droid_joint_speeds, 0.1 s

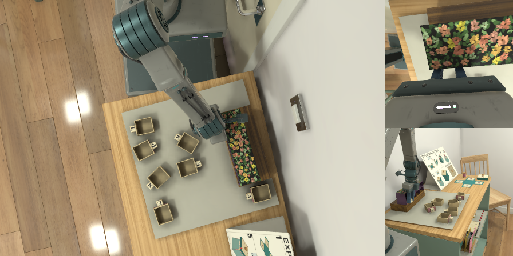R joints 6 32 27 120 -9 30 105, 464 162 874, -4 17 -99, 98 18 -1, 26. Torso joints 514. Camera 559 80 2214, -7 0 -100, 9 100 -1

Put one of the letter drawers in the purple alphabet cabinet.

[0.20, -0.09, 0.07, 0.01, 0.02, 0.14, -0.22, 0.69, 0.000]
